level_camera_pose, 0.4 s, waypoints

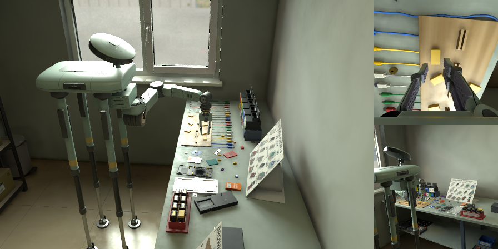R 125 982 1815, 0 100 0, -100 0 2, 35. Base. Camera 1809, 0 46 89, 100 0 0
R531745704500600500400500502035 B500500500

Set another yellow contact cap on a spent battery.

R531751700
